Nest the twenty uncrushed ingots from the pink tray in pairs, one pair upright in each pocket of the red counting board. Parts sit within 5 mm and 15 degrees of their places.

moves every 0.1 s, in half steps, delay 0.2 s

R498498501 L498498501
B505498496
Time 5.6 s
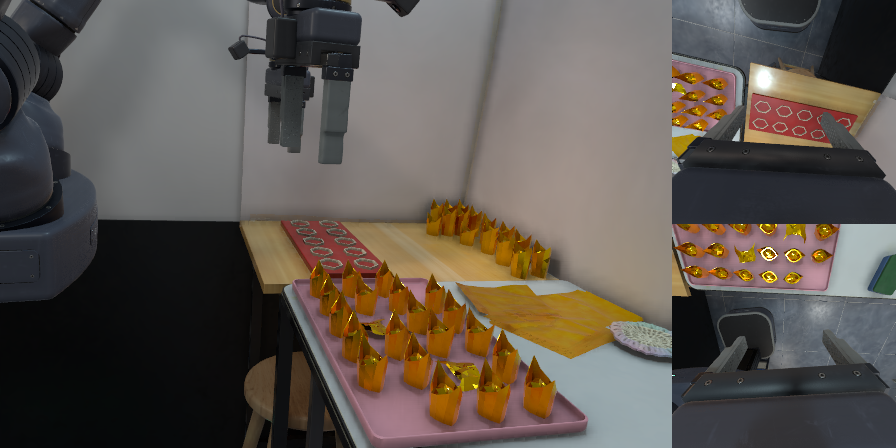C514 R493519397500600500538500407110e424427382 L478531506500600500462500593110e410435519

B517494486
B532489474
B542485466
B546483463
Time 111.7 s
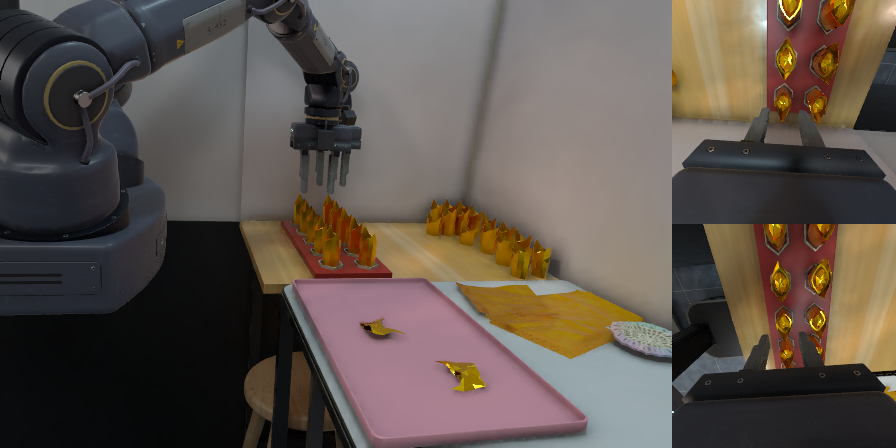C514 R493551534500600500597500525042e470468463 L499555572501600500403501476041e448447537

R511420441 L432442467
R515442425 L412458459500498500500
R514470419 L401478453
R513490425 L399492451
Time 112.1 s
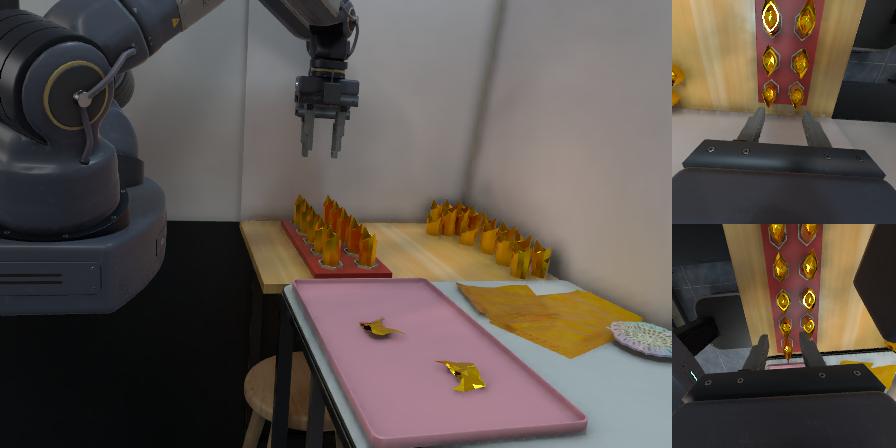C514 R495531526500600500597500525051e469455453 L490540568500600500403500477061e436436532

R515500431 L397498451
R512500437 L399498451
R509498445 L401498453500498500500
R508498453 L401498453
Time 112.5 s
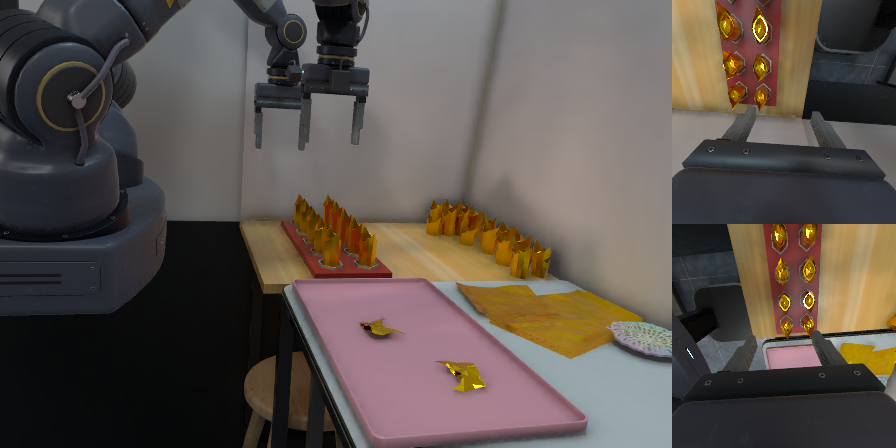C514 R499527509500600500597500525080e471445438 L466538557500600500403501476079e411427528

R505498462 L414498459
R504498470 L432498465
R503498480 L453500476
R502500486 L470500484
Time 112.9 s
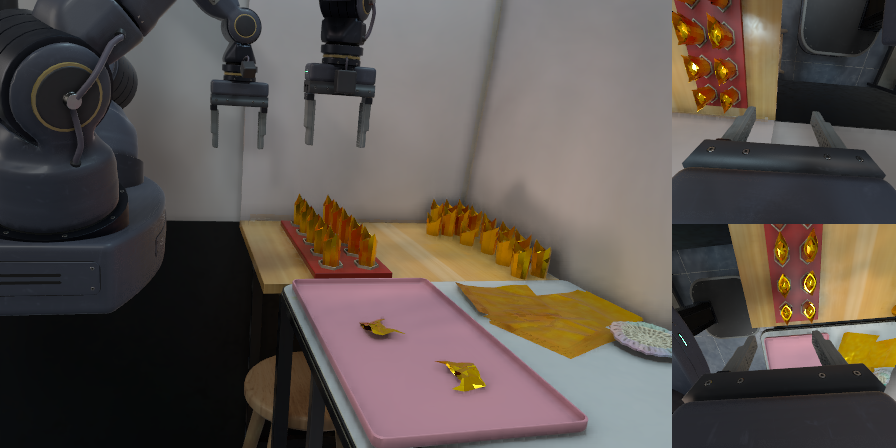C514 R500527500500600500597500525080e472442432 L449537549501600500403501475079e394426528

R501500492 L483498492
hold
hold
hold
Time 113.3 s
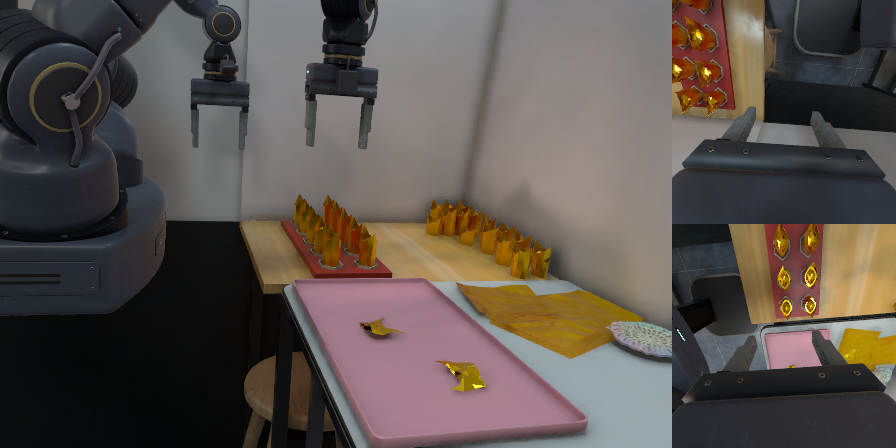C514 R501527497500600500597500526080e472441430 L442538546501600500403501475079e385427528

hold
hold
hold
hold
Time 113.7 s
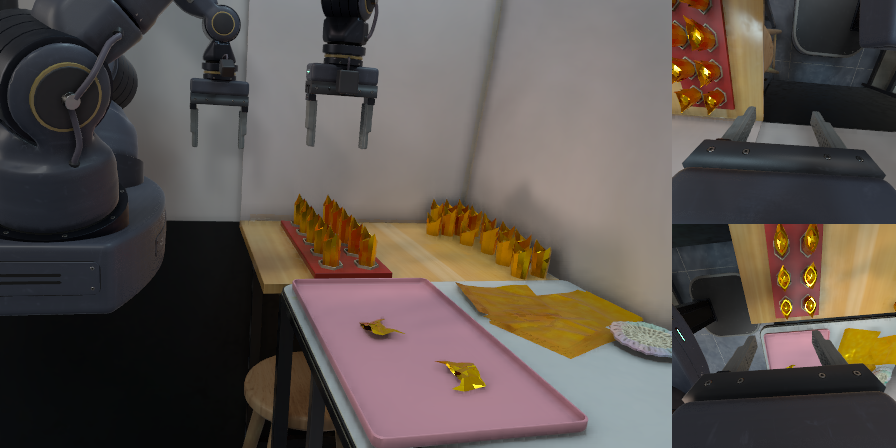C514 R501527498500600500597500525080e472441430 L442538546500600500403500475079e385427528

hold
hold
hold
hold
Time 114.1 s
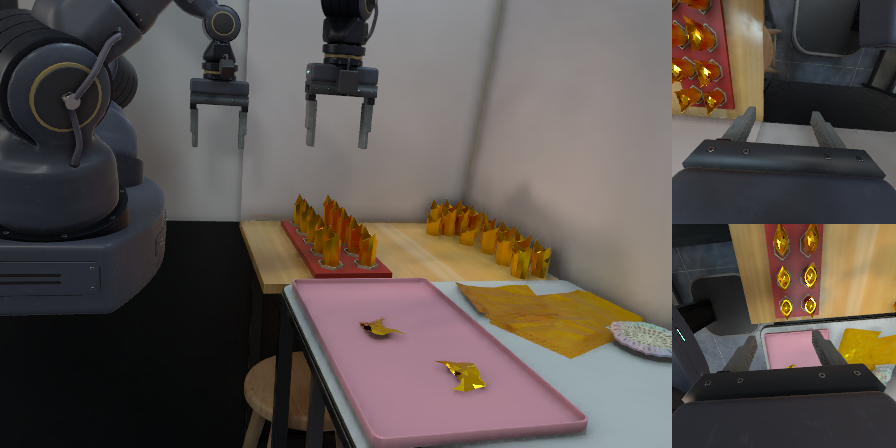C514 R501527498500600500597500525080e472441430 L442538546500600500403500475079e386427528

hold
hold
hold
hold
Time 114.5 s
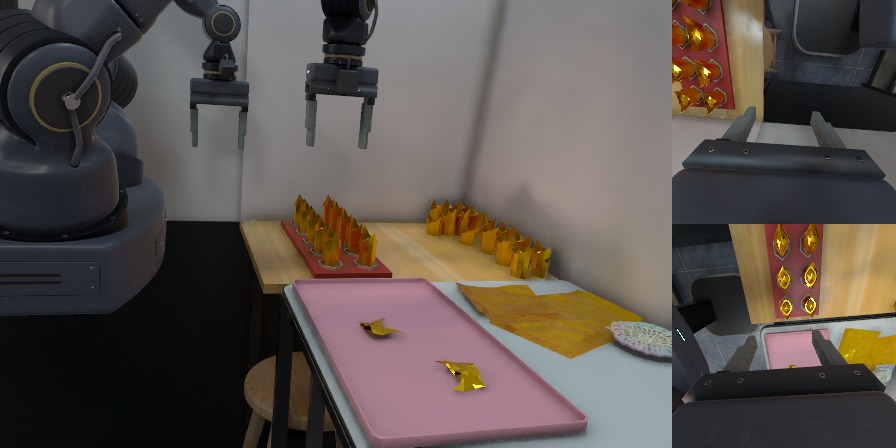C514 R501527498500600500597500525080e472441430 L442538546500600500403500475079e386427528

done
